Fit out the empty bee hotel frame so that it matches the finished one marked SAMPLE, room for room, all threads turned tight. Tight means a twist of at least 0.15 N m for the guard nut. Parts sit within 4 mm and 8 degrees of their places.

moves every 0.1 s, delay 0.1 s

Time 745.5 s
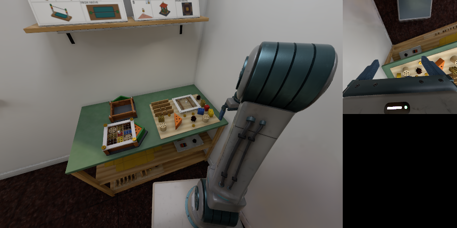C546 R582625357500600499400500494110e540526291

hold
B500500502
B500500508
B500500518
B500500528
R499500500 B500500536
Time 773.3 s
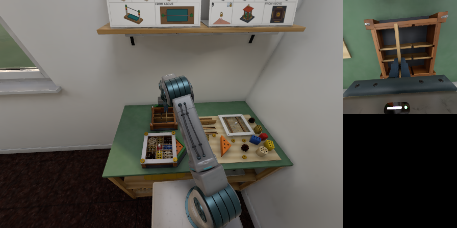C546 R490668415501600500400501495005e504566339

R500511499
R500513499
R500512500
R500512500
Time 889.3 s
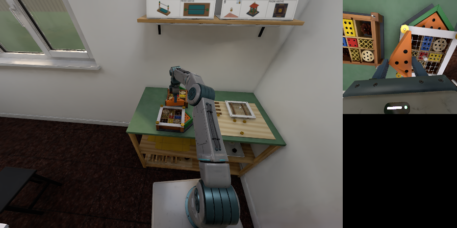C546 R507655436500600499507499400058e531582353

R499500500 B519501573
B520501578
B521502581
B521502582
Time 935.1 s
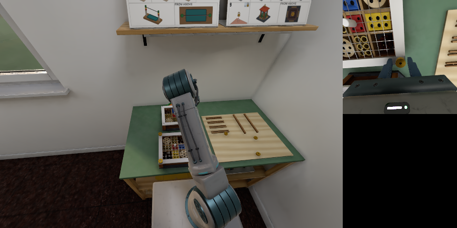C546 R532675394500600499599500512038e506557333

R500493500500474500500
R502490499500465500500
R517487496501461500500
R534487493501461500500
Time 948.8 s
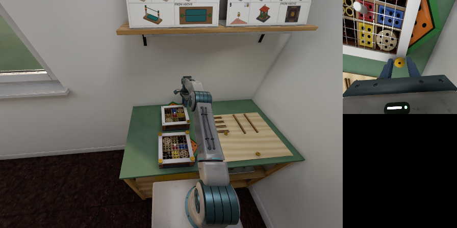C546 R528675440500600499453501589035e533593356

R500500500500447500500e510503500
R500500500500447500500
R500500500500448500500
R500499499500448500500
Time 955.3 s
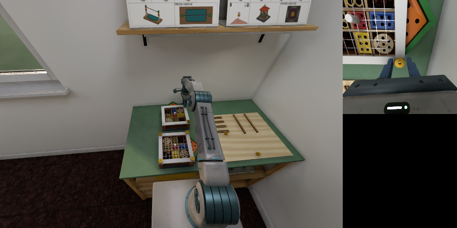C546 R528675440500600499471501596035e533593356

R500499500500448500500
R501500500500448500500
R500500500500447500500
R500500500500447500500
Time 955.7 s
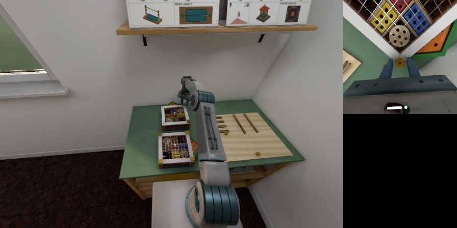C546 R528675440500600499408501539035e536593356

R500500500500447500500
R500500499500447500500
R500500500501448500500
R500500500501448500500
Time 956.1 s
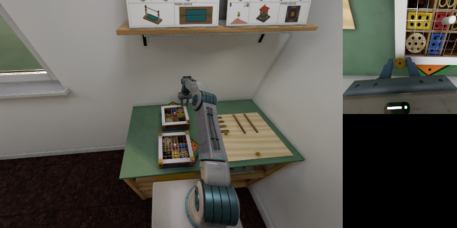C546 R528675440500600499407500462035e539594356

R500499500500447500500
R500500500500447500500
R501500500500447500500e509505500
R500500500500447500500
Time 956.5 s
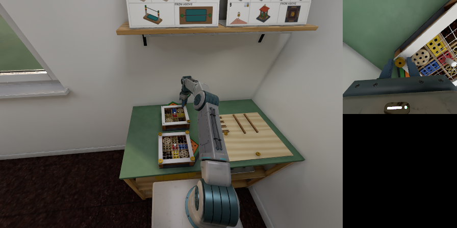C546 R528675440500600499452499412035e540595356

R500500500500451500500
R500500500500469500500
hold
hold
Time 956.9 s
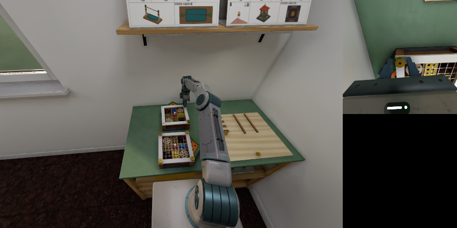C546 R528675440500600499517499402035e543596357

hold
R500500500500500500478
hold
hold
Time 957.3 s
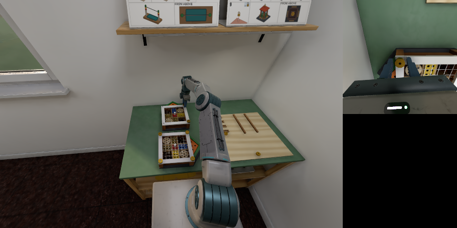C546 R528675440500600499518499402023e543596357

hold
R500500500500512500500
R500500500500533500500
R500500500500547500500
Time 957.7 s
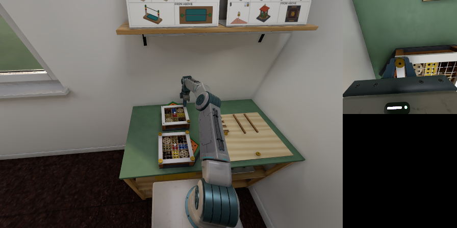C546 R528675440500600499495499400023e542596357

R499500500500552500500
R500500500500553500500
R500500501500553500500
R500500501500553500500
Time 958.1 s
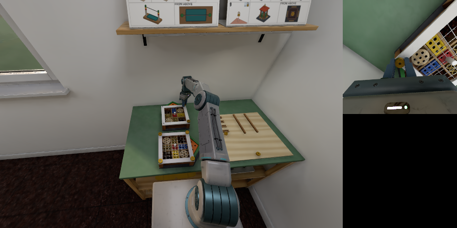C546 R528675440500600499427499432023e540594356

R500500501500553500500
R500500501499553500500
R500500501499552500500
R500500501500552500500e496499501
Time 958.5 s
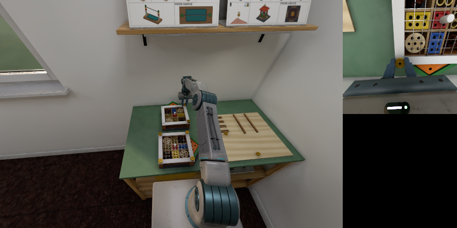C546 R528675440500600499400500504023e537593356

R500500501500553500500
R500500501500553500500
R501500501500553499500
R501500501499553500500
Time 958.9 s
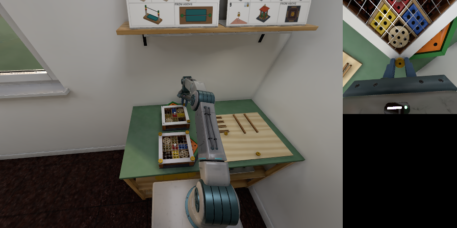C546 R528675440500600499425500566023e535592356

R501500501499553500500
R501500501500553499500
R501500500500553499500
R501500500500553499500
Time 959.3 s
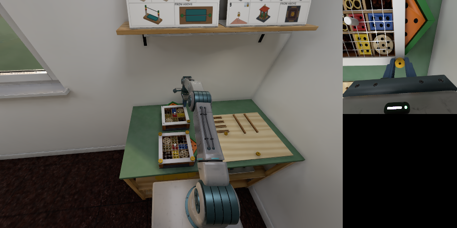C546 R528675440500600499504501600023e532592356

R501500500499552500500
R501501500499552500500
R501501500499553499500
R501501499499553499500e496501500
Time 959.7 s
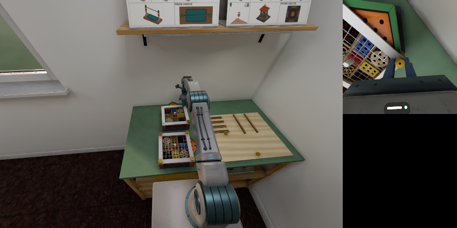C546 R528675441500600499573500568023e528593356

R501501499499553500500
R500501499500541500500
R500501499500520500500
hold
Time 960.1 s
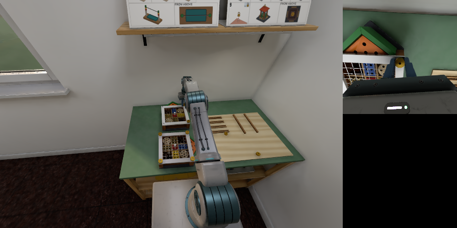C546 R528675441500600500598500519023e527593356

hold
R500501499499500500512
hold
hold
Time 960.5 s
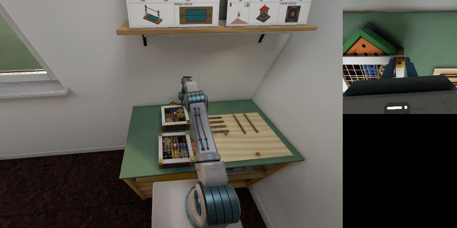C546 R528676440500600499599500517035e527593356

R500499500
R500499500500496500500
R500499500501478500500
R500500500501458500500
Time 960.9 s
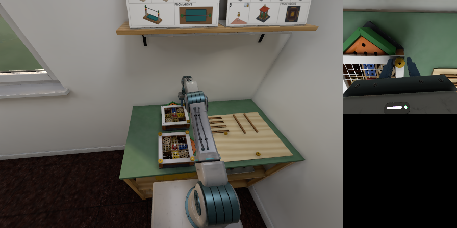C546 R528676440500600499597500523035e527593356

R501500500500449500500
R500500500500448500500
R500500500500447500500
R500499500500447500500
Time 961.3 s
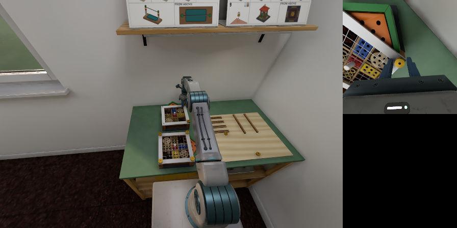C546 R528676440500600499548501588035e530593356

R500500500500447500500
R500500500500447501500
R500500499500448501500
R501500500501448500500
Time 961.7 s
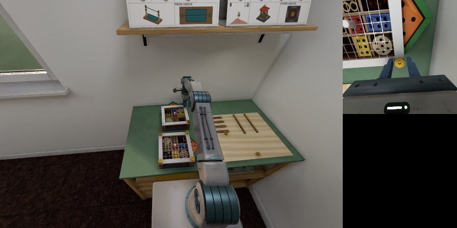C546 R528676440500600499472501596035e533593356

R500500500501447500500
R500499500500447500500
R500500500500447500500
R500500500500447500500e510503500
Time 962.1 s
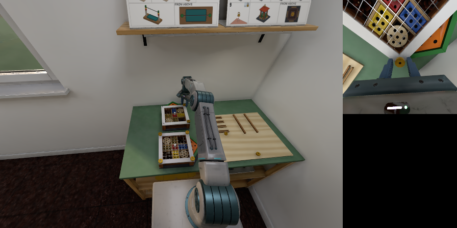C546 R528676440500600499412500547035e535593356

R500500500500448500500
R501499500500448500500
R500500500500447500500
R500500499500447500500
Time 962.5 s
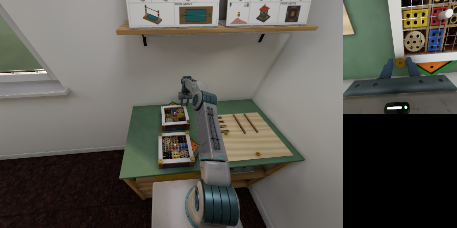C546 R528675440500600499404500471035e539594356

R500500500500448500500
R500500500500451500500
R500500500500469500500
hold
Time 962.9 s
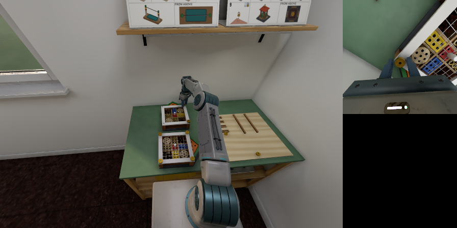C546 R528676440500600499441499419035e540595356

R500500500500498500500
hold
hold
R500499500501501500478
